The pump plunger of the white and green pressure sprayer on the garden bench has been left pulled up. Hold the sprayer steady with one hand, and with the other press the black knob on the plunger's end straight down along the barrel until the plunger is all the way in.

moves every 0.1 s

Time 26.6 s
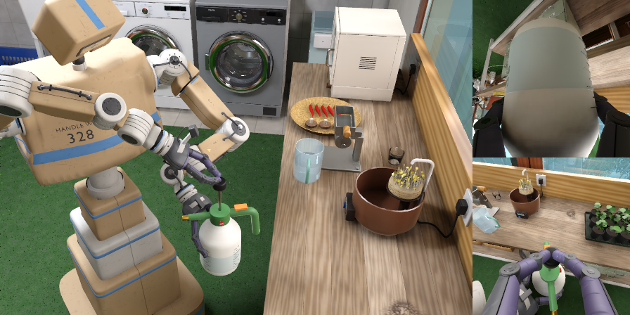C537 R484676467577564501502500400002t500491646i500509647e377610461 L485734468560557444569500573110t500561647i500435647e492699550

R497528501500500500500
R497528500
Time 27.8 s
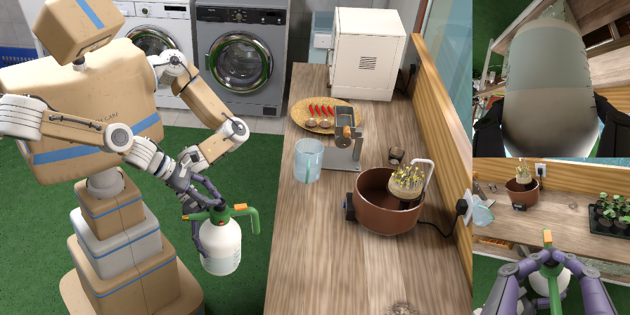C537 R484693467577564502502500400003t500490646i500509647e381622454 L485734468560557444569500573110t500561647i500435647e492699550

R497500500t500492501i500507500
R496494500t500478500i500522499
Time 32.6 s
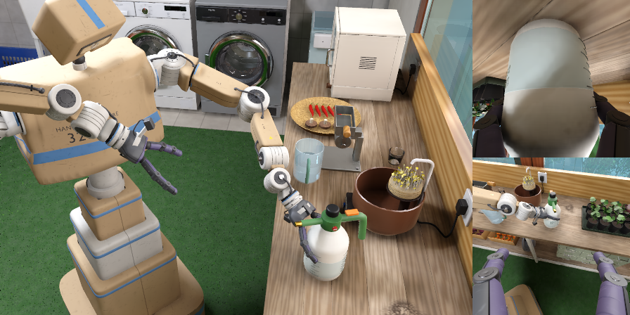C537 R459669466577564501502500400126t500426646i500574647e354603450 L562741468560556443569500572110t500561647i500435647e509676559

L498497501t500501500i500499500
Lt500503500i500497500
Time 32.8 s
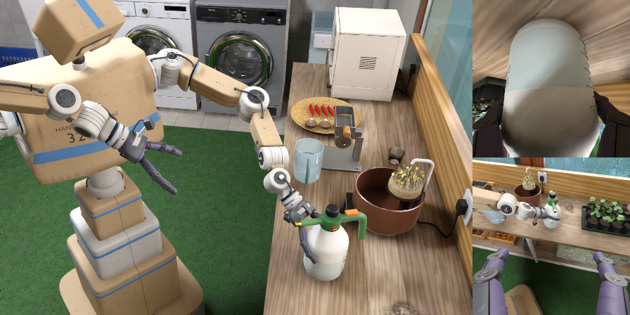C537 R459669466577564501502500400126t500426646i500574647e354603450 L562741468560556443569500572114t500563646i500433647e509676559

Lt500504500i500496500
L498499501t500513498i500487496
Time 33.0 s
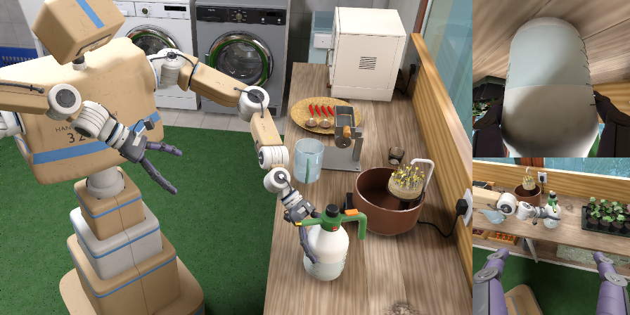C537 R459669466577564501502500400126t500426646i500574647e355603450 L562741468560556443569500573118t500565646i500431647e509676559

Lt500511499i500487496
Lt500509498i500494498
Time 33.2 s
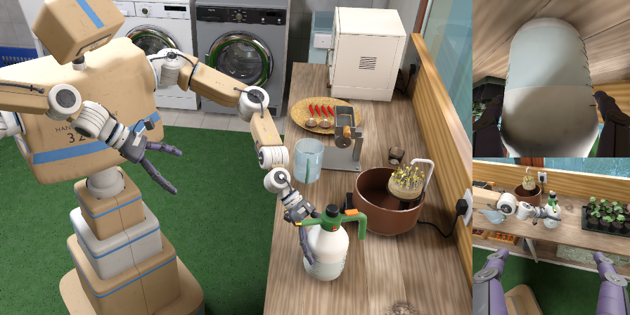C537 R459669466577564501502500400126t500426646i500574647e355603450 L562741468560556443569500573126t500576645i500420644e509676559

Lt500503499i500501501
hold
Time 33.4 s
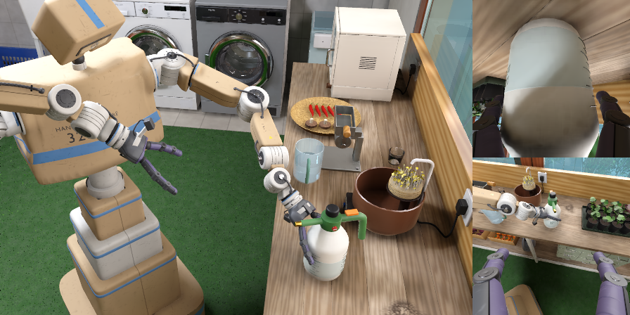C537 R459669466577564501502500400126t500426646i500574647e355603450 L562741468560557443569500572126t500578644i500422644e509676559

L498498501t500503498i500499499
L496498504t500507496i500494496
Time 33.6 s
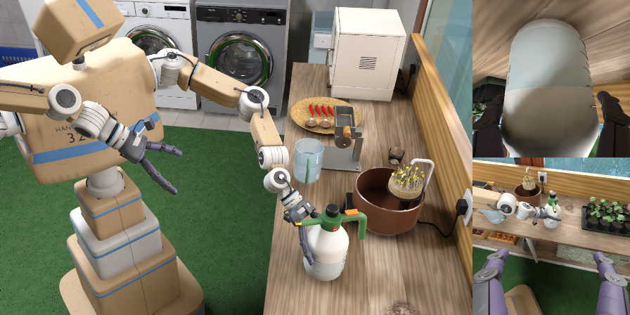C537 R459669466577564501502500400126t500426646i500574647e355603450 L562741468560557443569500572126t500579643i500422644e509676559

L492498509
L484492516
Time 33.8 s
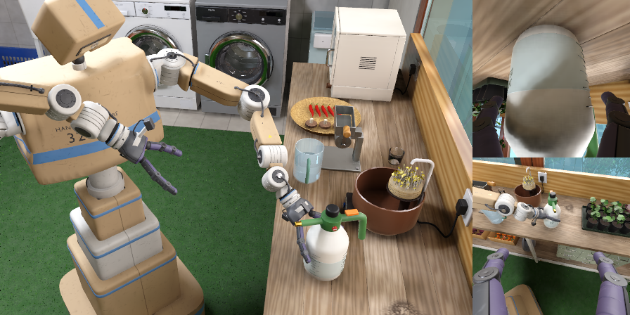C537 R459669466577564502502500400126t500426646i500574647e355603450 L560741470560557443569500573126t500584641i500417642e510676561

L477486522
L473482525
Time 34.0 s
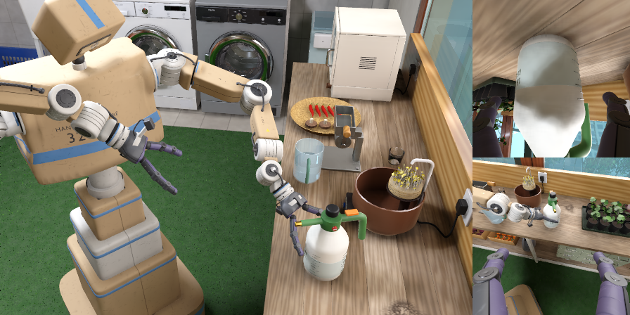C537 R459669466577564502502500400126t500426646i500574647e355603450 L555738475560556443569500573126t500585640i500416641e512675567

L471481526
L469479527
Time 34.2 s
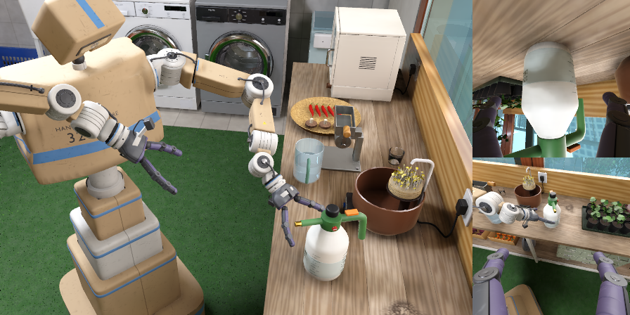C537 R459669466577564502502500400126t500426646i500574647e355603450 L549734480560556443569500573126t500585640i500416641e513673574

L469478528
L470478527e503488524
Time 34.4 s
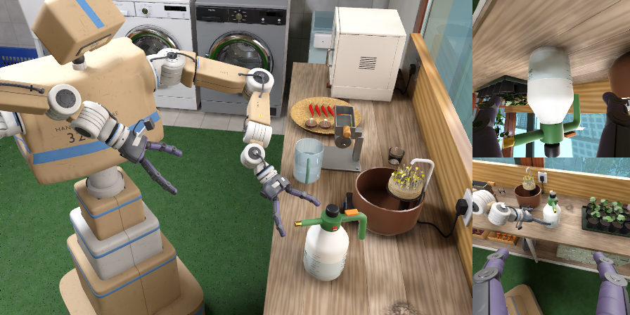C537 R459669466577564502502500400126t500426646i500574647e355603450 L543730486560556443569500573126t500585640i500416641e514671580

L473478524
L479481519
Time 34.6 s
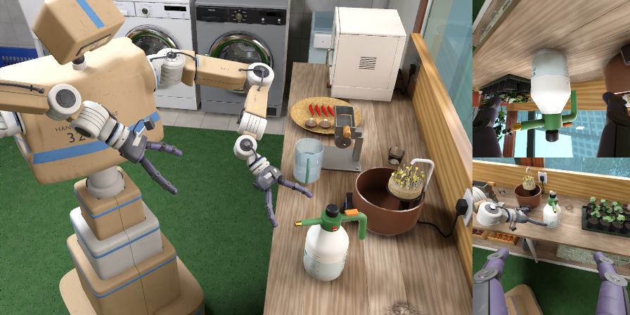C537 R459669466577564502502500400126t500426646i500574647e355603450 L538726491560556443569500572126t500585640i500416641e514668585

L486487513
L492493506
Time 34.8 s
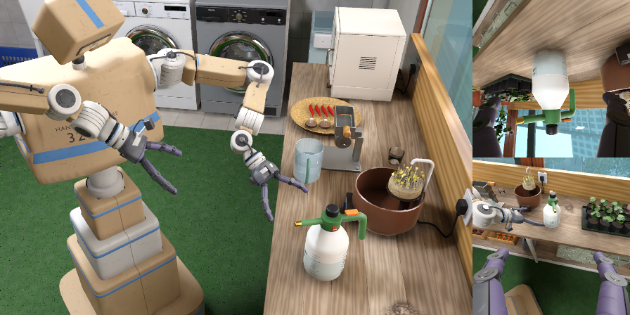C537 R459669466577564502502500400126t500426646i500574647e355603450 L536724493560556443569500572126t500585640i500416641e514667587

L496496502
hold
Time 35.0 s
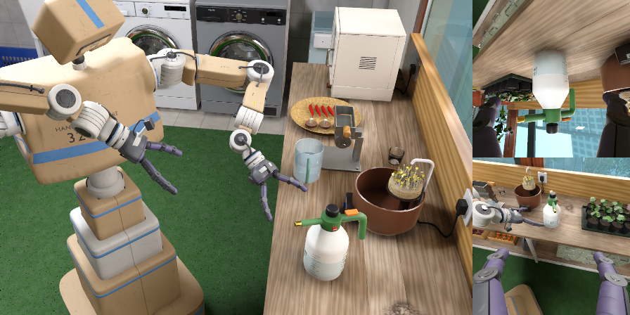C537 R459669466577564502502500400126t500426646i500574647e355603450 L535724493560557443569500572126t500585640i500416641e514667587

hold
hold
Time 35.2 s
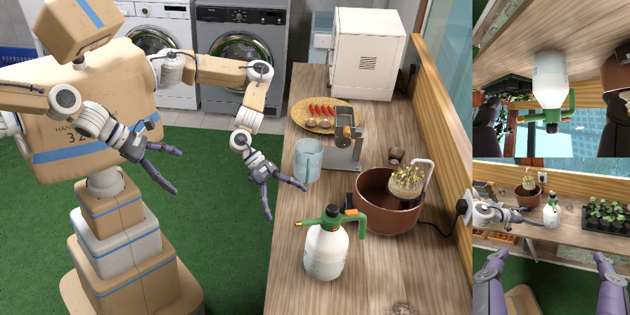C537 R459669466577564501502500400126t500426646i500574647e355603450 L535724493560557443569500572126t500585640i500416641e514667587

hold
hold
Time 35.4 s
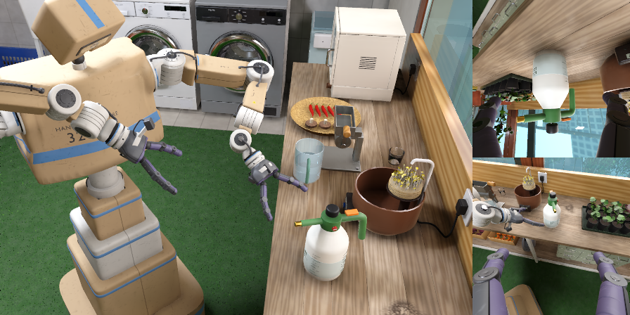C537 R459669466577564501502500400126t500426646i500574647e355603450 L535724493560557443569500572126t500585640i500416641e514667587

hold
hold
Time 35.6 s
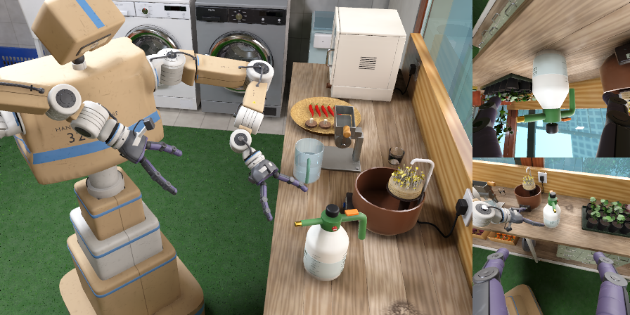C537 R459669466577564501502500400126t500426646i500574647e355603450 L535724493560557443569500572126t500585640i500416641e514667587

hold
hold
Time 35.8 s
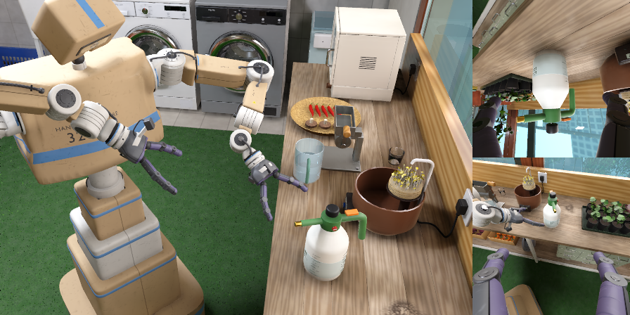C537 R459669466577564501502500400126t500426646i500574647e355603450 L535724493560557443569500572126t500585640i500416641e514667587

hold
hold
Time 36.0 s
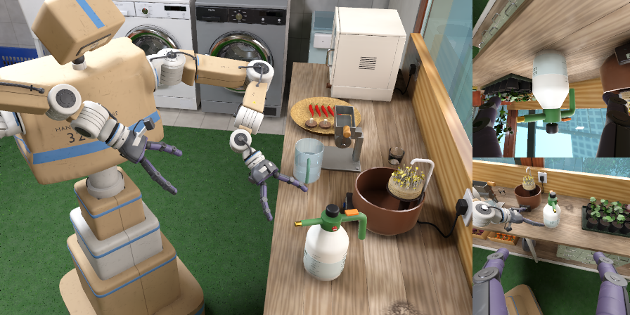C537 R459669466577564501502500400126t500426646i500574647e355603450 L535724493560557443569500572126t500585640i500416641e514667587

hold
hold
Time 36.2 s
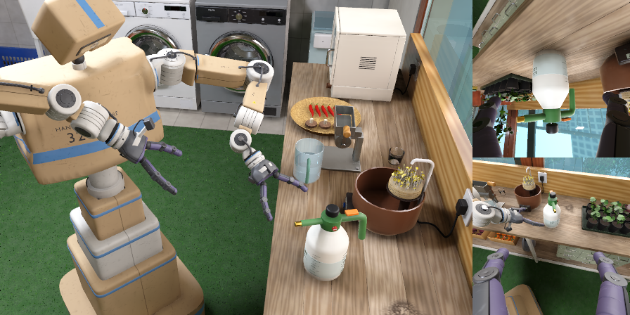C537 R459669466577564501502500400126t500426646i500574647e355603450 L535724493560557443569500572126t500585640i500416641e514667587

done
